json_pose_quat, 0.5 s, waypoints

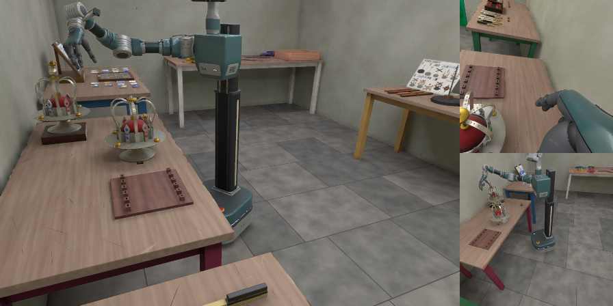R 652 -203 1127, -17 25 -95, 90 44 -5, 96, tips 15 -12 123, 24 105 124, 6 106 125, -10 40 66, -21 39 60. Base. Camera 1420 993 1308, -77 -49 -40, -55 84 3
{"arm": {"position": [0.652, -0.203, 1.127], "rotation": [0.143, -0.527, -0.836, -0.061], "gripper": 0.096, "thumb": [0.015, -0.012, 0.123], "index": [0.024, 0.105, 0.124], "middle": [0.006, 0.106, 0.125], "ring": [-0.010, 0.040, 0.066], "little": [-0.021, 0.039, 0.060]}, "base": [0.000, 0.000, 0.000]}

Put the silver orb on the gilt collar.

{"arm": {"position": [0.635, -0.264, 1.134], "rotation": [0.125, -0.566, -0.813, -0.059], "gripper": 0.078, "thumb": [0.015, 0.002, 0.124], "index": [0.024, 0.092, 0.126], "middle": [0.006, 0.092, 0.125], "ring": [-0.010, 0.041, 0.066]}, "base": [0.000, -0.001, 0.000]}
